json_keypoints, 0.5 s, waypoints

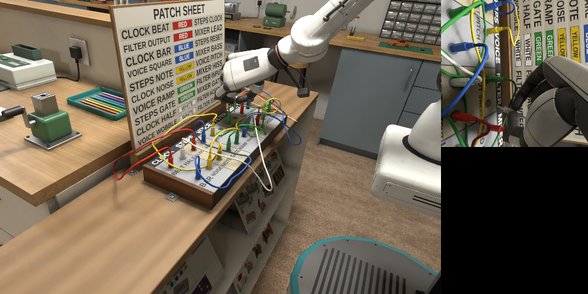R 610 69 82, 41 -48 -78, 76 65 0, 0, tips 25 53 155, 26 78 157, 10 64 89, -15 61 80, -31 59 72. Base. Camera 245 830 421, 40 -76 -51, -87 -50 6
{"arm": {"points": [561.8, 126.5, 175.1, 602.8, 62.7, 81.6, 618.1, 75.6, 81.6], "thumb": [25.2, 53.0, 154.8], "index": [26.0, 77.8, 157.1], "middle": [9.5, 63.8, 89.4], "ring": [-14.7, 61.0, 79.6], "little": [-31.2, 59.1, 72.3]}, "base": [0.0, 0.0, 0.000]}

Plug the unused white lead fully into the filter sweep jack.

{"arm": {"points": [562.0, 126.5, 169.7, 603.1, 63.0, 76.0, 618.4, 75.9, 76.1], "thumb": [25.4, 57.8, 152.3], "index": [26.6, 72.9, 154.3], "middle": [9.5, 63.9, 88.9], "ring": [-14.8, 61.0, 80.6], "little": [-31.2, 59.1, 73.3]}, "base": [0.1, 0.1, 0.000]}
